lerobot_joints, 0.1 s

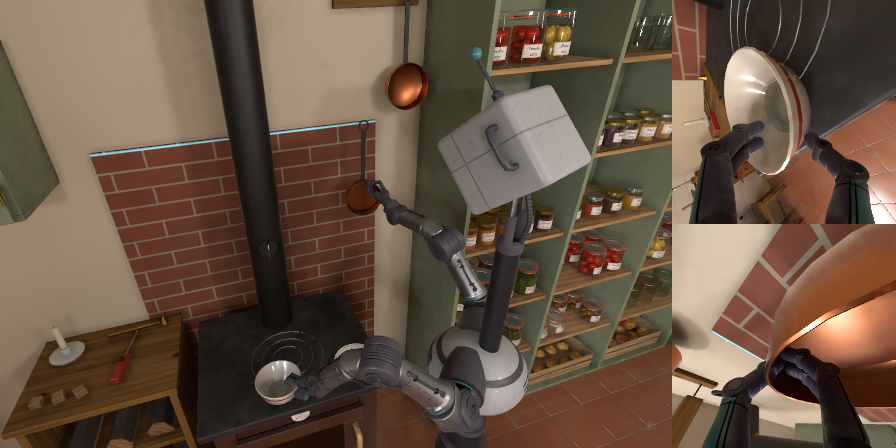R joints 152 1 -33 71 15 27 -144, 477 -400 1301, 78 -49 38, 58 35 -74, 0, tips 0 -5 96, 8 3 96, -8 6 96. L joints 143 19 0 106 -39 7 13, 453 229 916, 70 -13 -70, -69 12 -71, 32, tips 0 22 96, 8 -21 97, -8 -21 97. Torso joints 248. Camera -24 793 1838, 42 -77 -48, -89 -46 -4
{"right_j1.pos": 152.4, "right_j2.pos": 0.8, "right_j3.pos": -33.5, "right_j4.pos": 71.3, "right_j5.pos": 14.9, "right_j6.pos": 27.2, "right_j7.pos": -143.6, "right_grip.pos": 0, "right_thumb_x.pos": 0.0, "right_thumb_y.pos": -4.9, "right_thumb_z.pos": 95.6, "right_index_x.pos": 7.6, "right_index_y.pos": 2.6, "right_index_z.pos": 95.9, "right_middle_x.pos": -7.6, "right_middle_y.pos": 6.1, "right_middle_z.pos": 95.7, "left_j1.pos": 143.4, "left_j2.pos": 19.0, "left_j3.pos": -0.2, "left_j4.pos": 105.8, "left_j5.pos": -38.8, "left_j6.pos": 6.8, "left_j7.pos": 12.8, "left_grip.pos": 39, "left_thumb_x.pos": 0.0, "left_thumb_y.pos": 22.3, "left_thumb_z.pos": 96.0, "left_index_x.pos": 7.6, "left_index_y.pos": -21.2, "left_index_z.pos": 96.8, "left_middle_x.pos": -7.6, "left_middle_y.pos": -21.4, "left_middle_z.pos": 96.7, "t1.pos": 247.5}

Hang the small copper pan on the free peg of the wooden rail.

{"right_j1.pos": 152.7, "right_j2.pos": 0.6, "right_j3.pos": -33.2, "right_j4.pos": 72.5, "right_j5.pos": 15.0, "right_j6.pos": 28.3, "right_j7.pos": -143.6, "right_grip.pos": 0, "right_thumb_x.pos": 0.0, "right_thumb_y.pos": 18.9, "right_thumb_z.pos": 77.2, "right_index_x.pos": 7.6, "right_index_y.pos": -7.0, "right_index_z.pos": 91.5, "right_middle_x.pos": -7.6, "right_middle_y.pos": -19.7, "right_middle_z.pos": 76.6, "left_j1.pos": 142.9, "left_j2.pos": 18.8, "left_j3.pos": -0.5, "left_j4.pos": 106.2, "left_j5.pos": -38.1, "left_j6.pos": 7.8, "left_j7.pos": 12.2, "left_grip.pos": 39, "left_thumb_x.pos": 0.0, "left_thumb_y.pos": 21.5, "left_thumb_z.pos": 95.7, "left_index_x.pos": 7.6, "left_index_y.pos": -21.3, "left_index_z.pos": 96.7, "left_middle_x.pos": -7.6, "left_middle_y.pos": -21.5, "left_middle_z.pos": 96.7, "t1.pos": 267.9}
